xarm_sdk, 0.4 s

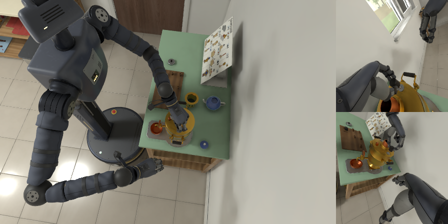R 428 -340 268, 0 0 -100, 73 68 0, 96, tips 15 -12 123, 21 106 124, 4 106 125, -13 107 122, -28 104 102. L 540 -107 279, 15 -15 -98, -72 66 -21, 19, tips 16 -31 124, 23 -66 125, 6 -66 124, -10 -43 56, -22 -42 51. Base. Camera 542 -484 1313, -7 40 -92, 98 19 1
right.set_servo_cartesian([428.3, -340.3, 268.1, 179.9, 0.0, 132.7])
right.set_gripper_position(850)
right.move_thumb(15.0, -12.1, 123.0)
right.move_index(21.1, 105.7, 124.2)
right.move_middle(4.0, 106.3, 125.3)
right.move_ring(-12.5, 106.7, 121.6)
right.move_little(-28.1, 104.4, 102.2)
left.set_servo_cartesian([540.0, -107.0, 278.6, -167.8, -0.1, -132.6])
left.set_gripper_position(168)
left.move_thumb(15.6, -31.5, 123.6)
left.move_index(23.5, -65.5, 125.0)
left.move_middle(6.5, -65.5, 124.3)
left.move_ring(-9.9, -43.1, 55.9)
left.move_little(-21.7, -41.6, 51.4)
base.move(0.0, 0.0, 0.0)

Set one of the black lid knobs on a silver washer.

right.set_servo_cartesian([428.4, -340.4, 268.1, 179.9, 0.0, 132.7])
right.move_thumb(14.9, -12.0, 123.1)
right.move_index(21.1, 105.6, 124.3)
right.move_ring(-12.6, 106.7, 121.6)
left.set_servo_cartesian([540.6, -106.2, 269.3, -171.1, -2.1, -132.6])
left.set_gripper_position(35)
left.move_thumb(17.7, -55.6, 114.5)
left.move_index(21.7, -52.2, 121.1)
left.move_middle(5.8, -53.9, 119.4)
left.move_ring(-10.0, -43.4, 55.7)
left.move_little(-21.0, -40.8, 52.1)
